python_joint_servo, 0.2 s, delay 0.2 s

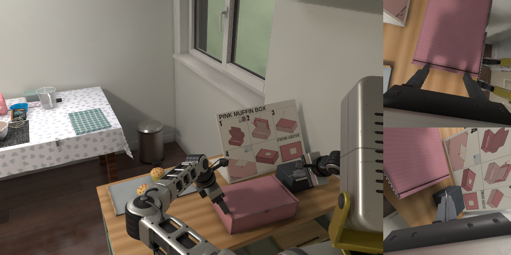R joints 46 47 -42 113 38 -76 -47, 550 -217 1019, 71 10 -70, 70 3 71, 0. L joints 86 34 -93 79 106 -64 -44, 532 92 965, 4 -44 -90, -99 -10 0, 81. Torso joints 450. Base. Camera -228 398 1711, 85 -22 -48, -25 -97 0
right.servo_j([0.806, 0.818, -0.733, 1.971, 0.668, -1.332, -0.819])
right.gripper.move(0.000)
left.servo_j([1.499, 0.591, -1.631, 1.372, 1.849, -1.118, -0.774])
left.gripper.move(0.081)
torso.move(0.450)
base.move(0.000, 0.000, 0.000)

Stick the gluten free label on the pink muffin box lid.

right.servo_j([0.952, 0.537, -0.880, 1.903, 0.556, -1.562, -0.730])
left.servo_j([1.488, 0.582, -1.646, 1.367, 1.833, -1.109, -0.770])
